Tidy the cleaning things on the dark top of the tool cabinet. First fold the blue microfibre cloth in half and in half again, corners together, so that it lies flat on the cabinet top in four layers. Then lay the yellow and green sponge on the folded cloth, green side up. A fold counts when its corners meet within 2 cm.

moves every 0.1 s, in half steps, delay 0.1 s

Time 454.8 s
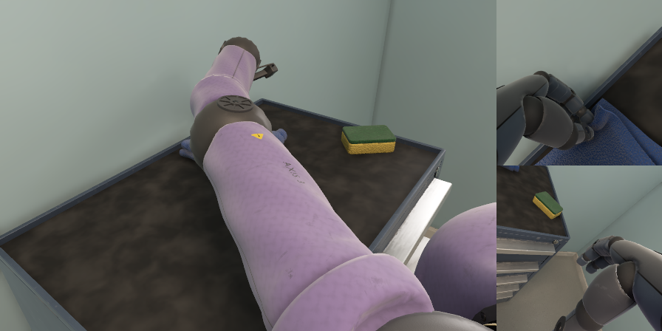C532 R611561357501600500488500599083t517489604i526592607m507592607e688526348 L485592444505599509566503425000t517469607i526455607m507455608e496551345

hold
Lt501486495i500509495m500505497
Lt500497498i500499498m500496499
Lt500509499i500487499m500486499
Lt500513499i500484499m500488499
Lt500514500i500486500m500486500
Lt500508500i500493500m500493500
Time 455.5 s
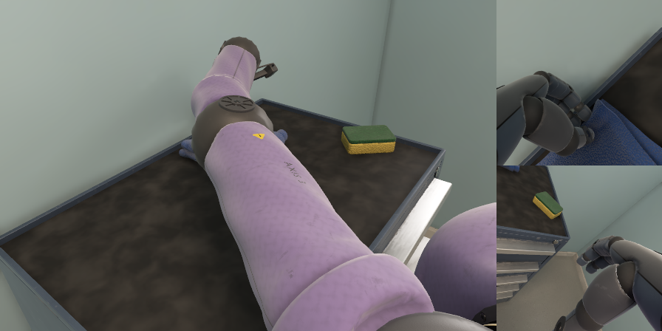C532 R611561357501600500488500599083t517489604i526592607m507592607e688526348 L485592444505599509566503425018t517476605i526443606m507443606e496551345

hold
hold
hold
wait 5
L498494499503500503500
L493486505506500505500
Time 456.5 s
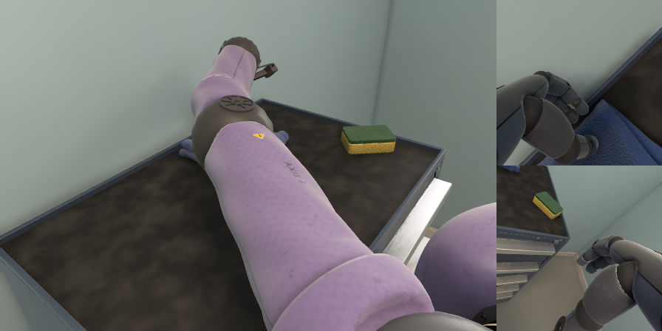C532 R611561357501600500488500599083t517489604i526592607m507592607e688526348 L485592444505599509566504425028t517482605i526438607m507438607e496551345

L492478506510500506500
L495474503512500508500
L494470498509500508500
L500468494
L501468493
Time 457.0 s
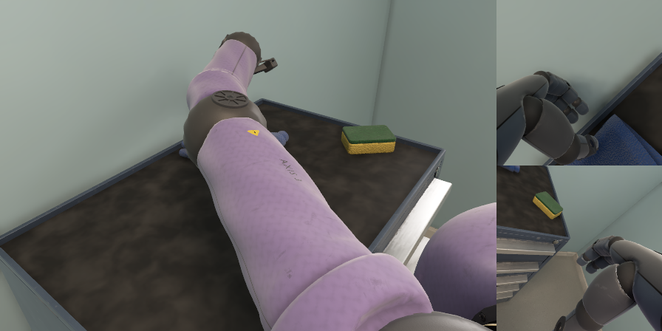C532 R611561356501600500488500599083t517489604i526592607m507592607e688526348 L483586446499598517565514426029t517482606i526438607m507438607e494548344

L504468493e509484502
L504474493e509484502
hold
hold
hold
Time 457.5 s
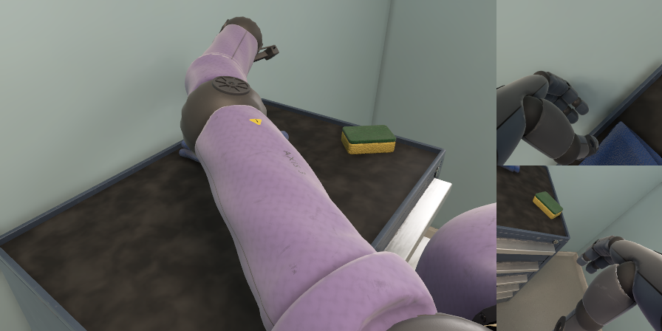C532 R611561357501600500488500599083t517489604i526592607m507592607e688526348 L483581445499599517565514426029t517482606i526438607m507438607e494545344

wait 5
L533488489497508500500t500511500i500489500m500489500
L567478481496516502500t500523500i500477500m500479500
L589472476496522502500t500523500i500476500m500477500
L600474475494526500500t500516499m500484499
L606478475492526501500t500507499
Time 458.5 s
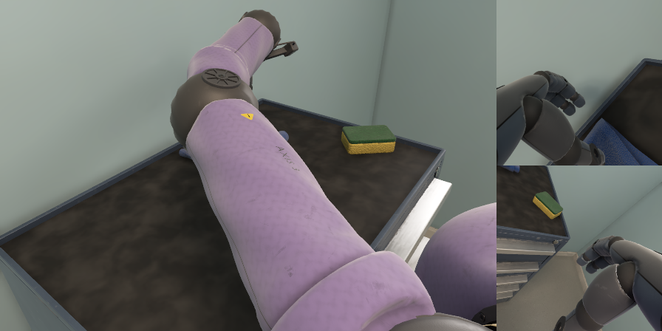C532 R611561356501600500488500599083t517489604i526592607m507592607e688526348 L495578443499599515557512419065t517500606i526419607m507419607e492542342

L607484474492526501500e523480507
L606488475493528502500m500499500
L606492475493528502500
L609500475493526502500
L609506475493526502500
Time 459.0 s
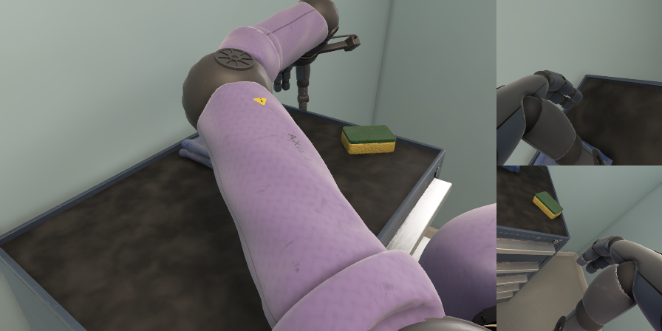C532 R611561357501600500488500599083t517489604i526592607m507592607e688526348 L527574436501600507532507406080t517507605i526412607m507412607e498537344

L606512475493528502500e542502512
L600514475494526500500e544504514
L588514478494522500500e544508514
L571514482494518500500e539508510
L540506490497510500500e526508507
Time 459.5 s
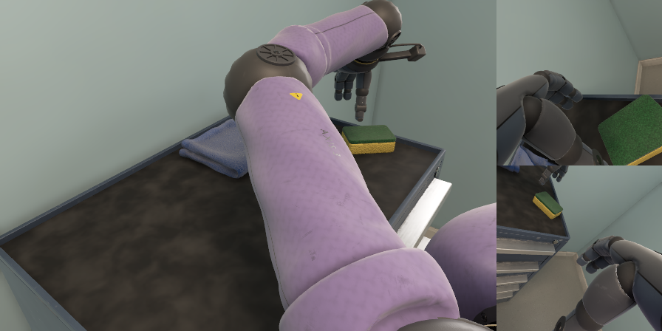C532 R611562356501600500488500599083t517489604i526592607m507592607e688526348 L552578430500600502511502401080t517507605i526412607m507412607e507538346

Le512508505
hold
hold
L498496496
hold
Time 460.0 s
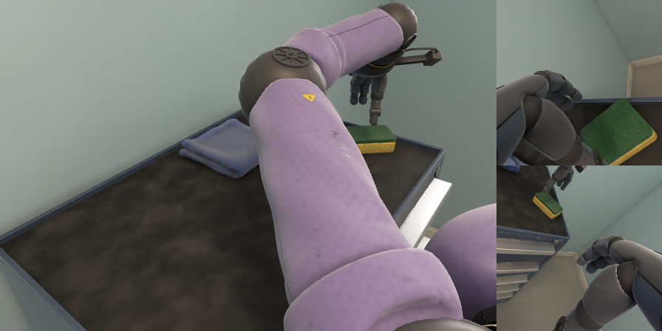C532 R611561357501600500488500599083t517489604i526592607m507592607e688526348 L557579429500600500506500400080t517507605i526412607m507412607e509538347

L503508497500502500500
L508526497
L512542495
L512548495
L508548497
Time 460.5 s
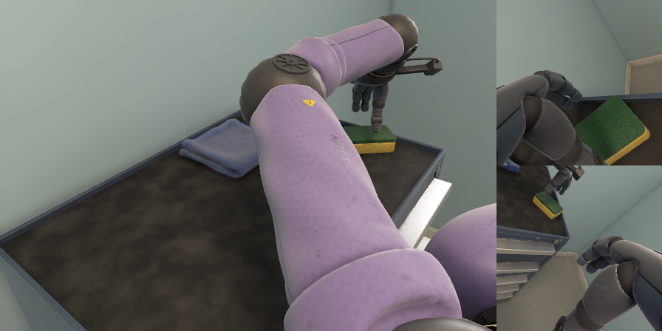C532 R611561357501600500488500599083t517489604i526592607m507592607e688526348 L559586429500600500506500400080t517507605i526412607m507412607e510543348

L505542497e509520505
L503530497e507514504
L500512497498500499500e506510502
Le504506501
L498496496500500500500
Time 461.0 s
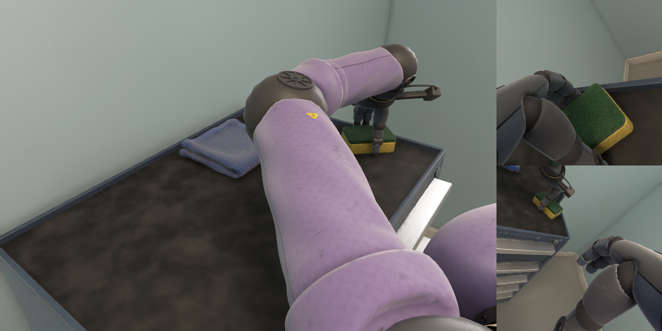C532 R611561357501600500488500599083t517489604i526592607m507592607e688526348 L560594429500600500506500400080t517507605i526412607m507412607e510545349

hold
hold
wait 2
L497496500
hold
hold
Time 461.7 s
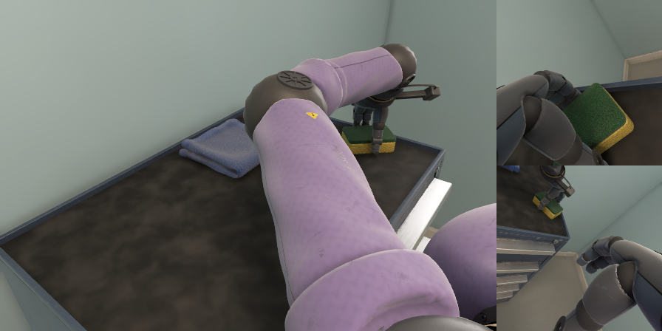C532 R611561357501600500488500599083t517489604i526592607m507592607e688526348 L560594429500600500506500400080t517507605i526412607m507412607e510545349

hold
Lt500487500i500512500m500512500
hold
Lt500489500i500511500m500511500
Lt500494500i500506500m500506500
Lt500494500i500505500m500503500
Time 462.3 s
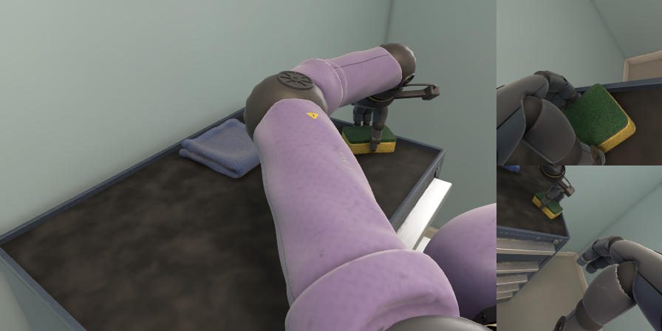C532 R611561357501600500488500599083t517489604i526592607m507592607e688526348 L560594429500600500506500400058t517496606i526423607m507423607e510545349

Lt500489500i500508499m500505499
Lt500486500i500510499m500505500
Lt500487500i500510499m500505500
Lt501487499i500510499m500505500
Lm500505500
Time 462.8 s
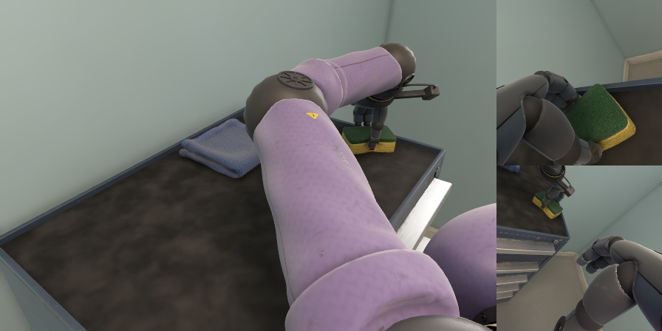C532 R611561357501600500488500599083t517489604i526592607m507592607e688526348 L560594429500600500506500400046t517489606i526428607m507427607e510545349

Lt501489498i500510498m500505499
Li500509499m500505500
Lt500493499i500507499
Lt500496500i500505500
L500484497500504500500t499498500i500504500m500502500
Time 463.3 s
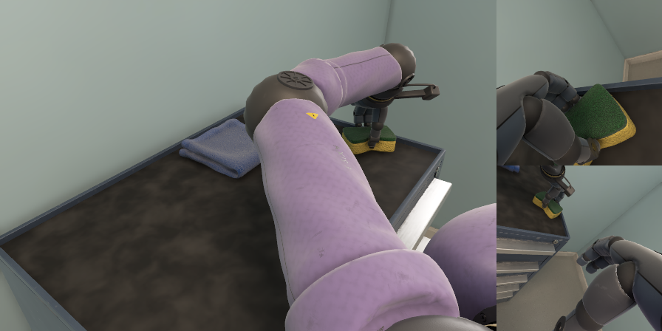C532 R611561357501600500488500599083t517489604i526592607m507592607e688526348 L560594429500600500506500400040t517486605i526431607m507431607e510545349

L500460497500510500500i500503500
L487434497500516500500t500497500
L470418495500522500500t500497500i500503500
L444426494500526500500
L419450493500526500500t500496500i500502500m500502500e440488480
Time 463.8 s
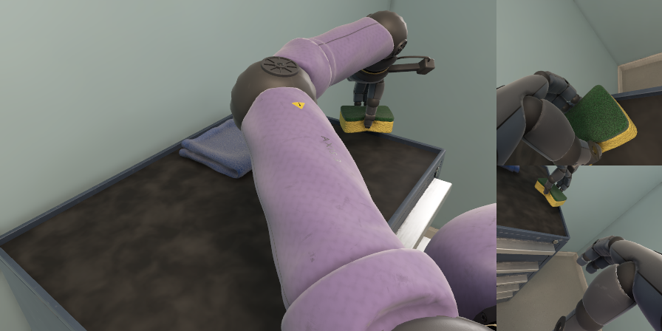C532 R611561357501600500488500599083t517489604i526592607m507592607e688526348 L556580429500600500491500400044t517490606i526430607m507430607e507541347

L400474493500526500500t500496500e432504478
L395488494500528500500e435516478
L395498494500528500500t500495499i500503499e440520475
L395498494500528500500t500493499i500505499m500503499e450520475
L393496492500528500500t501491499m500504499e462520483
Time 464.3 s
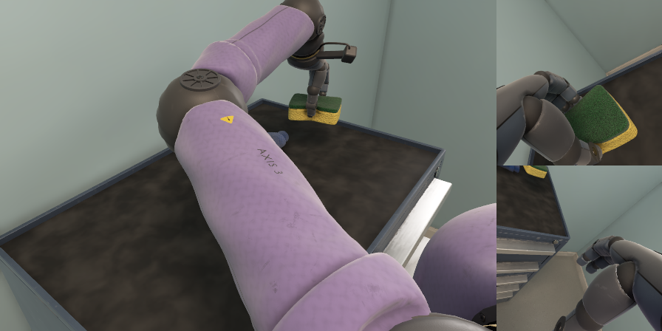C532 R611561357501600500488500599083t517489604i526592607m507592607e688526348 L526575428500600500464500407046t517491606i526430607m507430607e486542340

L393498492500526500500e472518486
L396500492499526502500t500493500
L397504493499528502500t500495500i500503500m500502500
L406520493500524500500
L424544493500516500500t500496500
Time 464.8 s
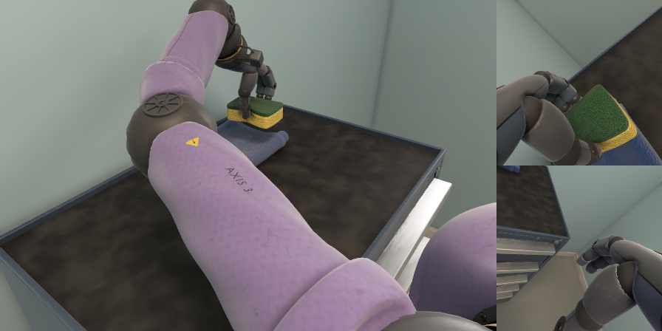C532 R611561357501600500488500599083t517489604i526592607m507592607e688526348 L497577427501600500443500418045t517490606i526430607m507430607e481547337

L453556494500508503500
L481552494i500503499
L497536495
hold
L503500497t500494500
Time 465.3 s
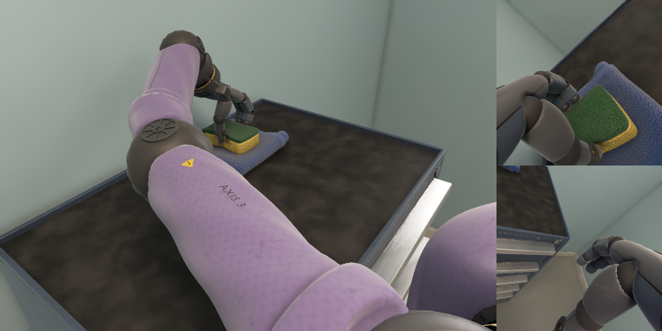C532 R611561357501600500488500599083t517489604i526592607m507592607e688526348 L491589426500600500440500420046t517491606i526430607m507430607e480553337

Lt500493499i500505499m500503499
Lt500492499
Lm500504499
Lt500493500m500503500
L505496497t500495500i500503500m500502500
hold
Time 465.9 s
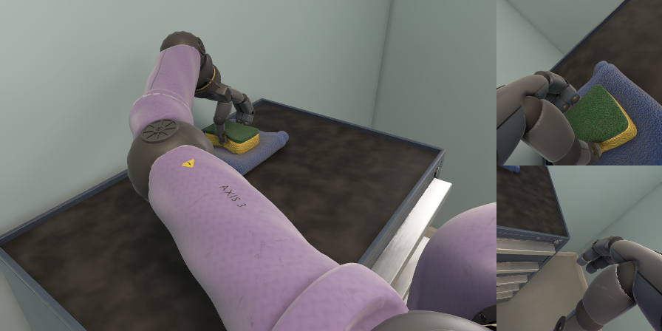C532 R611561357501600500488500599083t517489604i526592607m507592607e688526348 L491589427500600500440500420044t517490605i526430607m507430607e480553337

Lt500496500
Li500503500
hold
Li500502500m500502500
Lt500500501i500498500m500497500
Lt500510501i500489500m500489500
Lt500515500i500484500m500484500
Lt501513498i500486499m500486499
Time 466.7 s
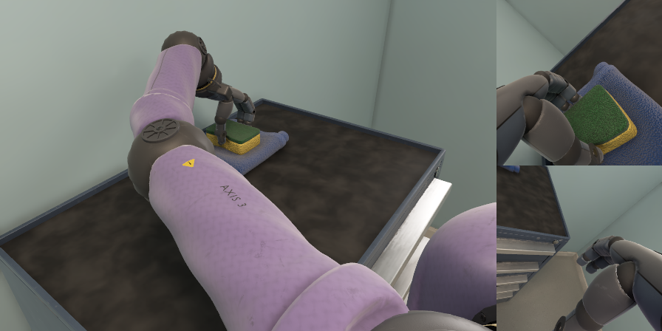C532 R611561357501600500488500599083t517489604i526592607m507592607e688526348 L491589427500600500440500420055t516496606i526425607m507425607e480553337

Lt501510498
Lt500503499
Li500499500m500499500
hold
Lt500499500
L502494494
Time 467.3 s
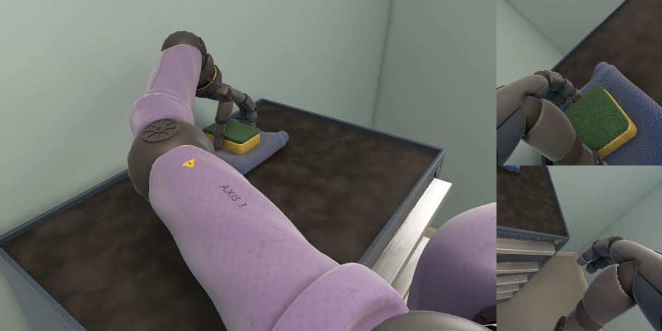C532 R611561357501600500488500599083t517489604i526592607m507592607e688526348 L491589427500600500440500420081t517508605i526411606m507411606e480553337

L502478494
L501456496501500498500
L502432491
L504416483
L506408468e488456487
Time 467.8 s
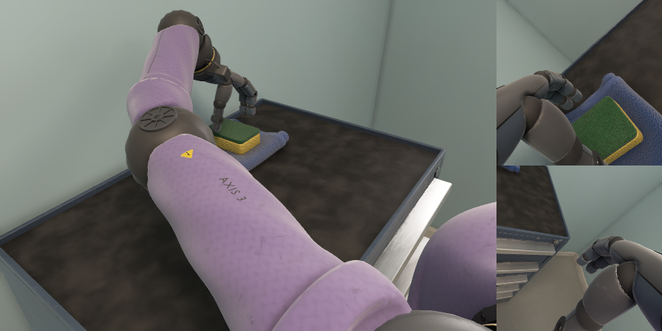C532 R611561357501600500488500599083t517489604i526592607m507592607e688526348 L491576425500600501440501420080t517507605i526412606m507412606e480547337

L509408455e474454472
L511414444
L513422440
L512436447
L510450458
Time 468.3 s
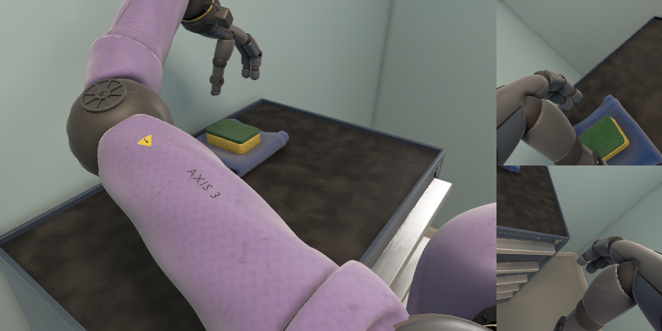C532 R611561356501600500488500599083t517489604i526592607m507592607e688526348 L494554412500600501440501420080t517507605i526412606m507412606e471538327

L505472475
hold
hold
hold
hold
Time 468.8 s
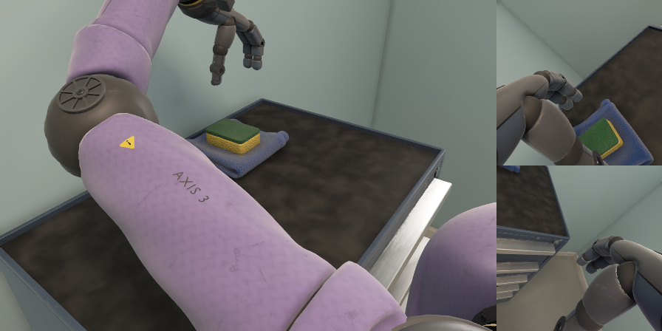C532 R611561357501600500488500599083t517489604i526592607m507592607e688526348 L494551409500600500440501420080t517507605i526412606m507412606e469537326

L503496497
hold
hold
hold
hold
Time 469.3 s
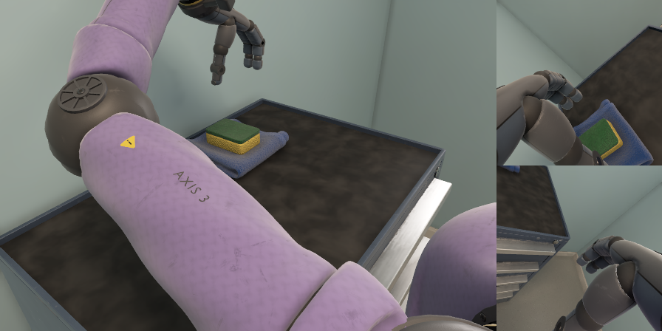C532 R611561357501600500488500599083t517489604i526592607m507592607e688526348 L495551409500600500440500420080t517507605i526412606m507412606e470537326

hold
hold
hold
hold
hold
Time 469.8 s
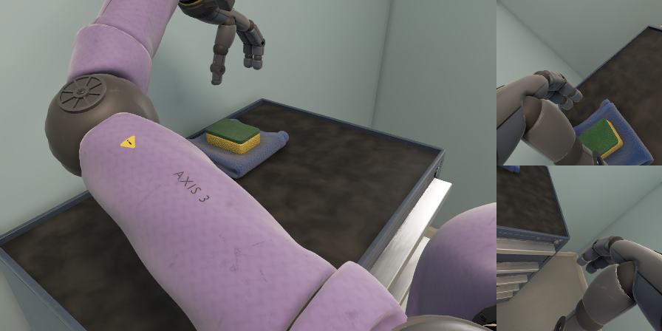C532 R611561357501600500488500599083t517489604i526592607m507592607e688526348 L495551409500600500440500420080t517507605i526412606m507412606e470537326

done
